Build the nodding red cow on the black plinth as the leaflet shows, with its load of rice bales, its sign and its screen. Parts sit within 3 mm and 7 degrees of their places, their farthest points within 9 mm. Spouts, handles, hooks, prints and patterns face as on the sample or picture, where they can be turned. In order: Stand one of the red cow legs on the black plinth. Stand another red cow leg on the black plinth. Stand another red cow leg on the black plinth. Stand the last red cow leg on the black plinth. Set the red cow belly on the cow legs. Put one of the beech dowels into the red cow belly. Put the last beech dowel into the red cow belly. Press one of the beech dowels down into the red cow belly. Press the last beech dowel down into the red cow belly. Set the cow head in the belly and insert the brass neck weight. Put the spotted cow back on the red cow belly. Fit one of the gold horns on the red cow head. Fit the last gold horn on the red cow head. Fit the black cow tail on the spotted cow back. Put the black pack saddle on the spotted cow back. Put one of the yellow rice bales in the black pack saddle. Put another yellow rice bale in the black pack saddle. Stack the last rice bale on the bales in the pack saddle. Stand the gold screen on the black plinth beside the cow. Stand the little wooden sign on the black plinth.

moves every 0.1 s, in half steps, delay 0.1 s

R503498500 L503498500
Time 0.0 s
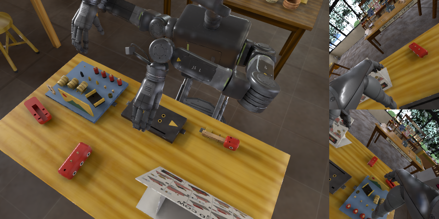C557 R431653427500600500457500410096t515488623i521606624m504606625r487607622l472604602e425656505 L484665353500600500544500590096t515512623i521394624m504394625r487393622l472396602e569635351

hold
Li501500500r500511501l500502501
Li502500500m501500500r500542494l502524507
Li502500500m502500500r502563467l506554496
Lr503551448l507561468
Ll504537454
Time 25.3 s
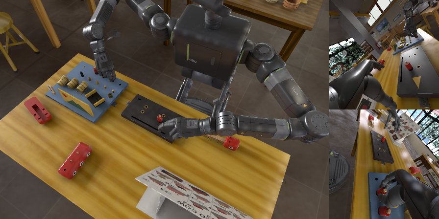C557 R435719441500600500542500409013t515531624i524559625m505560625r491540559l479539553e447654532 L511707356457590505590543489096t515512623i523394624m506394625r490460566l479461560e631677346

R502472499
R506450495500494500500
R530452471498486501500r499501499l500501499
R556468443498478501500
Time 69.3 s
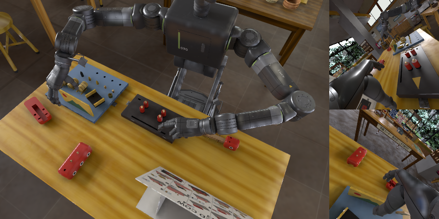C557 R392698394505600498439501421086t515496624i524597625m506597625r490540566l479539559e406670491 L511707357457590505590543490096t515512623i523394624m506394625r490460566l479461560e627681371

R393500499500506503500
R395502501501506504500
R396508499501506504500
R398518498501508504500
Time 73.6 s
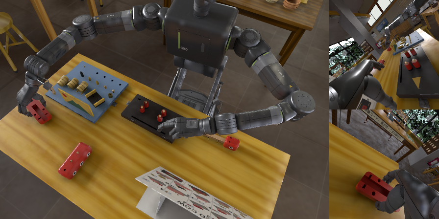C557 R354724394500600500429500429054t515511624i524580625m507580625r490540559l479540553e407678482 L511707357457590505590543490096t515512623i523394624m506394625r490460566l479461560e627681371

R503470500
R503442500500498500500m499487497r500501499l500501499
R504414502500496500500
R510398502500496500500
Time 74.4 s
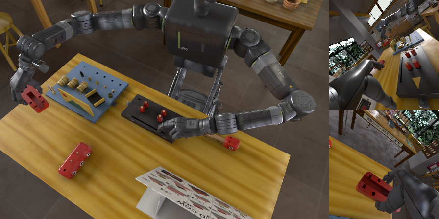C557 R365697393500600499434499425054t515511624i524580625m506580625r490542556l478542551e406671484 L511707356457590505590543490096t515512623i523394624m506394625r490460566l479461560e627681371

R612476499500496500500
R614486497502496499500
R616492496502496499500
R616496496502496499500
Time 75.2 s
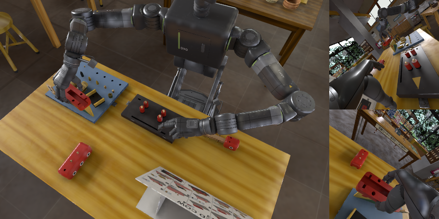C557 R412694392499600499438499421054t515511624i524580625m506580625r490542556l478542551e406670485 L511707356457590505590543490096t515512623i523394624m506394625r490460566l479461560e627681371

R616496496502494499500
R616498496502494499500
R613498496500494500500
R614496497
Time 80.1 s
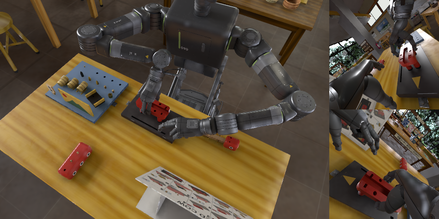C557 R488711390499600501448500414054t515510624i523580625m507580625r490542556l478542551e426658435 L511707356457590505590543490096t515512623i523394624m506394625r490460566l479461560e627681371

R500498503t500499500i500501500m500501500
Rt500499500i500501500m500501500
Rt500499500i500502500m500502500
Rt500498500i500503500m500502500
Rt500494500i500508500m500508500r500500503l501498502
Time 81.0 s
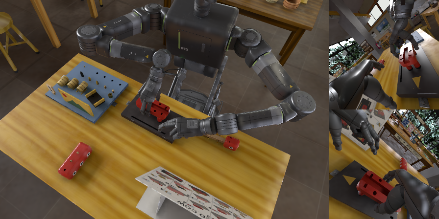C557 R488711390499600501448500414070t516504624i523588625m507589625r490540561l478540555e426658435 L511707356457590505590543490096t515512623i523394624m506394625r490460566l479461560e627681371

R500464503l500500502
R500452503
R501450502r500500502e504466505
R500466503l501500501e501476504
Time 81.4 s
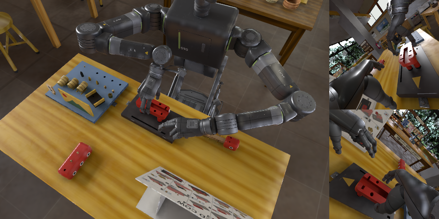C557 R488703390499600501448500414069t515505624i523588625m507589625r490540565l478540558e426653436 L511707356457590505590543490096t515512623i523394624m506394625r490460566l479461560e627681371

R500486503
hold
Rl500499501
hold
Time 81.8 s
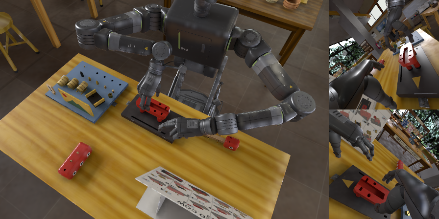C557 R488701390499600501448500414069t515505624i523588625m507589625r490540566l479539559e426652436 L511707356457590505590543490096t515512623i523394624m506394625r490460566l479461560e627681371

Ri500501500m500499500
Rt499496501i498506501m499488498
Rt499490500i495512500m498469483
Rt500486499i494514499m499458461
Rt501488498i494510498m501470456
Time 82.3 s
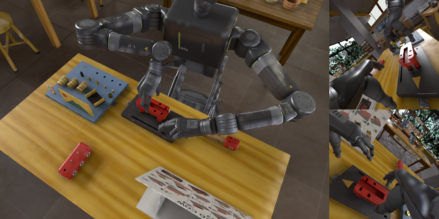C557 R488701390499600501448500414068t515495625i519600625m505557606r490540566l478539560e426652436 L511707356457590505590543490096t515512623i523394624m506394625r490460566l479461560e627681371

Ri496505498m501487469
Rt500497499
Rm500499495
Rm500500498
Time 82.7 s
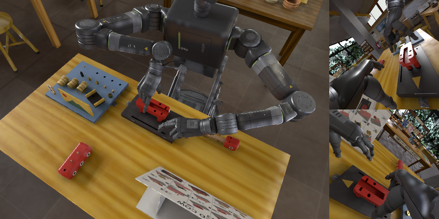C557 R488701390499600501448500414069t515488623i515601625m506544575r490540566l478539560e426652436 L511707356457590505590543490096t515512623i523394624m506394625r490460566l479461560e627681371

hold
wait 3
R498486501500490500500t500507501i500499500
R498476501500480500500t500513501i500493500
R492478506500472500500t500516501i500490500
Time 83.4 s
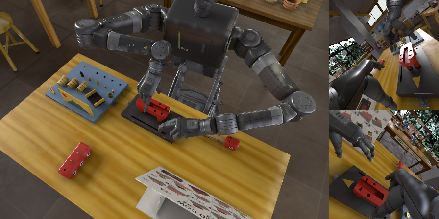C557 R488698389499600501454500411061t515495624i515598626m506544574r490540566l478539560e425651438 L511707356457590505590543490096t515512623i523394624m506394625r490460566l479461560e627681371

R487488513500464500500t500514500
R477496519500462500500t500513500i500491499
R465500523499460498500t500514500i500489500
R454504532499460498500t500513500i500488500
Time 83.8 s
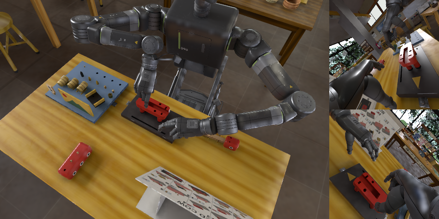C557 R482697393499600500483500401033t515514624i515582625m506544574r490540566l478539560e417654450 L511707356457590505590543490096t515512623i523394624m506394625r490460566l479461560e627681371

R444506538500460500500t500511500i500488500
R433510547500460500500t500504500e456528629
R424514552500460500500t500505499i500493499m500500499r500500499l500501499e464528646
R417518557500460500500t500498500i500498500m501500500r500501500l501500500
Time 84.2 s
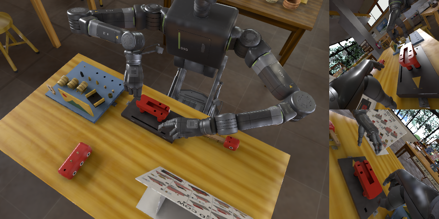C557 R468700403499600500511500401020t515523624i515572625m506544574r490540566l478539559e407660476 L511707356457590505590543490096t515512623i523394624m506394625r490460566l479461560e627681371

R413520558500460500500t500502500i500496500
R415522557500462500500t500506499i500493499m500500499r500500499
R421520552500460500500t501520495i502481495m500500497r500500497l500500498
R431518546500460500500t500499500i500501500m499500501r500499500l500501500
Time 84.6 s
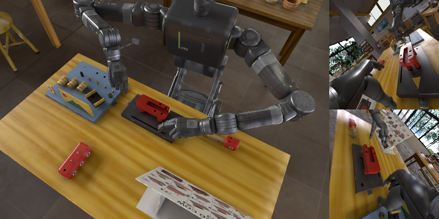C557 R453704413500600500535500406009t515529623i516563624m506544572r490540565l479539559e407666504 L511707357457590505590543490096t515512623i523394624m506394625r490460566l479461560e627681371

R440520541501460502500t500505499i500494499m499500500r500500499l500501499
R451520535501458502500t499491503i498510503m500500502r500500502l500500501
R460520527500458500500
R469520522500458500500r500500501
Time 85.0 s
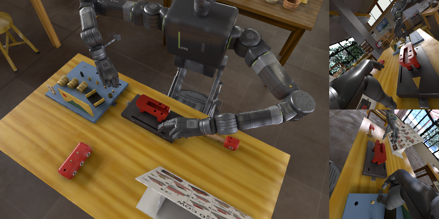C557 R442709420500600500560500420013t515527624i515567625m506544574r490540566l479539559e410667513 L511707356457590505590543490096t515512623i523394624m506394625r490460566l479461560e627681371

R478520518501460502500i500502500
R488524510501460502500t500499500
R494530505500462500500
R498536501500468500500
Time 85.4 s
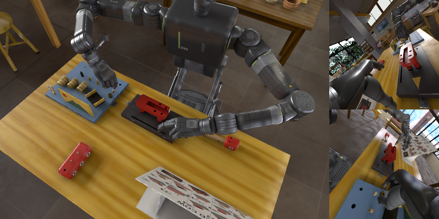C557 R438714422500600500580500440016t515525624i515569625m506544574r490540566l479539559e409667511 L511707356457590505590543490096t515512623i523394624m506394625r490460566l479461560e627681371

R501536502498478501500
R501522502498488501500
hold
hold
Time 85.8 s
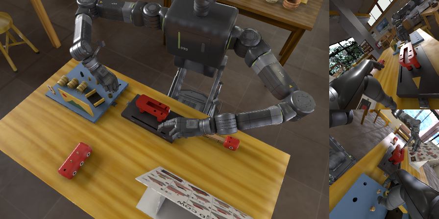C557 R438719422500600500586500449016t515525624i515569625m506544574r490540566l479539559e408668508 L511707357457590505590543490096t515512623i523394624m506394625r490460566l479461560e627681371

hold
R503498500
hold
R504502502t500505500i500495500
R507510502
R507516502t500505500i500495500
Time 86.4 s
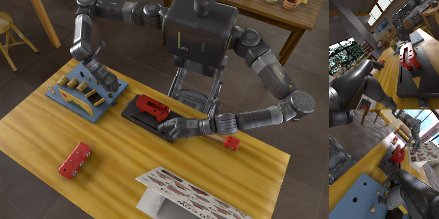C557 R438721422500600500586500449011t515528624i515566625m506544574r490540566l479539559e408669508 L511707356457590505590543490096t515512623i523394624m506394625r490460566l479461560e627681371

R504518502501500502500t500504499i500496499
R503514500t501512497i502488497m500500498r500500498l500500498
Rt500501500i500498500m499500500r500501500l501500500
Rt501507498i501493498m500500499r500500499l500500499
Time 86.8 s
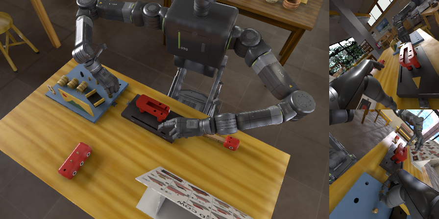C557 R439724422499600500586501449000t515535623i516558624m506544573r490540565l479539558e408669508 L511707356457590505590543490096t515512623i523394624m506394625r490460566l479461560e627681371

Rt501507498i501493498m500500497r500500497l501500497
Rt501506498i501494498l501500497
Rt500502500i500498500m500500497r500500497
Rt500500501i499500500m500500497r500500497l500500498
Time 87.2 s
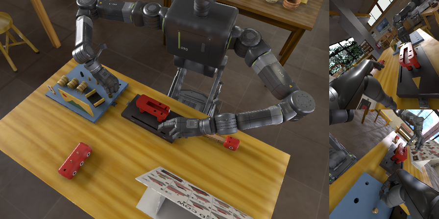C557 R439724422499600500586501449000t515536623i516557624m506544570r490540562l479539556e408669508 L511707357457590505590543490096t515512623i523394624m506394625r490460566l479461560e627681371

Rt500499500i500501500m500500497l500501498
R503498500r500501499l500501499
Ri500500501m500500501l500501501
Rt500500501i500500501r500501502l500500502
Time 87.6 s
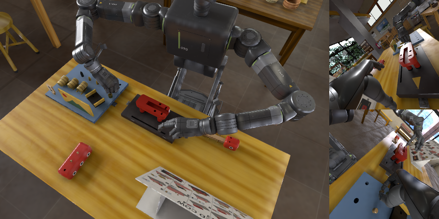C557 R439724422499600500586501449001t515535623i516558625m506544568r491541560l479540554e408669508 L511707356457590505590543490096t515512623i523394624m506394625r490460566l479461560e627681371

Rt500498501i499502501m500500503
Rr500500502l500499502
Rt500502500i500498500m500500502
Rt500507498i501493498m499500500
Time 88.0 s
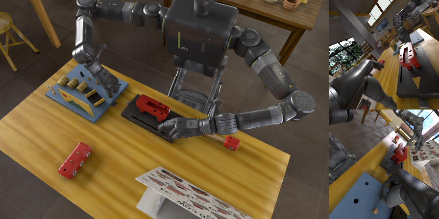C557 R439724422499600500586501449003t515534624i516560626m507544571r491541563l479539557e408669508 L511707356457590505590543490096t515512623i523394624m506394625r490460566l479461560e627681371

Rt500504500i501495500m500500504r500499503l500500503
Rt500499500i500499500
Rt501504499i501495498m500500502l500500501
Rt501509497i501491496m500500497r499501498l501500497
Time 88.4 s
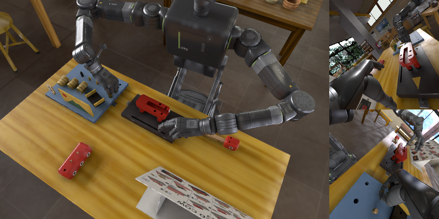C557 R439724422499600500586501449000t515535624i516557625m506544574r491540565l478539559e408669508 L511707356457590505590543490096t515512623i523394624m506394625r490460566l479461560e627681371

Rt502513496i502489496r500500497l501500497
Rt501512496m500500497r500500497
Rm500500497r500500497l501501498
Rm500500497r500500497l501501498
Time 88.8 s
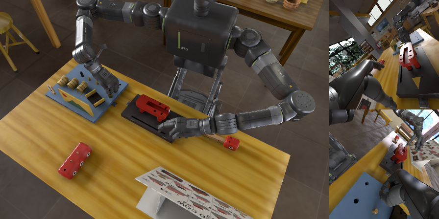C557 R439724422499600500586501449000t515537624i517556625m506544570r490540562l479539556e408669508 L511707356457590505590543490096t515512623i523394624m506394625r490460566l479461560e627681371

Rm500500497r500500497l500500498
Rm500500497r500500497l500500498
hold
R501490502t502510497m500500497r500501498l500501498
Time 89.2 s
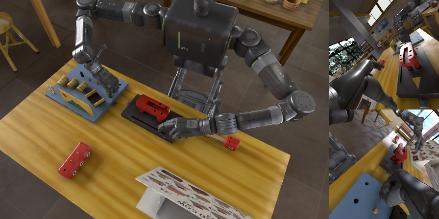C557 R439724422499600500586501449000t515537623i517556625m506544566r491540559l479540553e408669508 L511707356457590505590543490096t515512623i523394624m506394625r490460566l479461560e627681371

R501470502
R503446500500504500500
R507422496497512500500m500501498r499501499l500501499
R521412488496518498500
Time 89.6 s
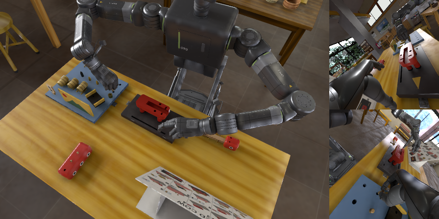C557 R439712422500600499583500444000t515537624i517556625m506545564r490541557l478541552e408668509 L511707356457590505590543490096t515512623i523394624m506394625r490460566l479461560e627681371

R546424471497520497500
R566446451497520497500r500501499
R580462440497518500500
R584472439497514500500e490490418
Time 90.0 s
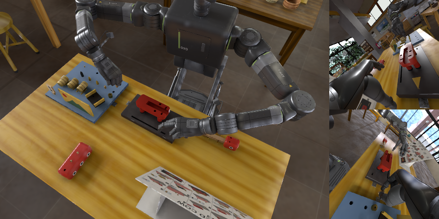C557 R451702413501600498576498435000t515537624i517556625m506545563r490542556l478542551e407667500 L511707356457590505590543490096t515512623i523394624m506394625r490460566l479461560e627681371

R584478439499512498500e493484413
R586482438497510497500
R586484438496510498500
R584486439497510500500
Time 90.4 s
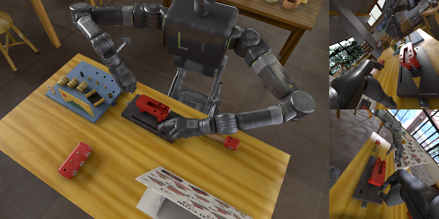C557 R468698400501600496570497429000t515537624i517556625m506545563r490542556l478542551e406664480 L511707356457590505590543490096t515512623i523394624m506394625r490460566l479461560e627681371

R586486438497510500500
R584488439497512497500
R581490441496516498500e531478408
R572496449496518498500
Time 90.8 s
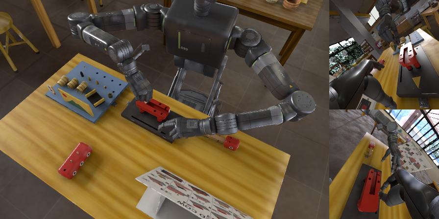C557 R487696385501600495563495422000t515537624i517556625m506545563r490542556l478542551e411661459 L511707356457590505590543490096t515512623i523394624m506394625r490460566l479461560e627681371

R547512469496516498500
R518524490497510497500
R501518502
hold
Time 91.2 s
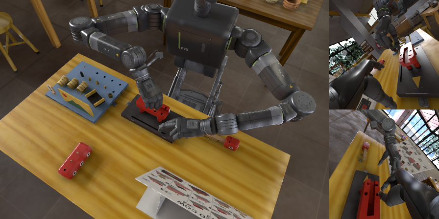C557 R492700382502600494558493419000t515537624i517556625m506545563r490542556l478542551e414661453 L511707356457590505590543490096t515512623i523394624m506394625r490460566l479461560e627681371

hold
hold
Rt502511496r500501499
hold
R498498501
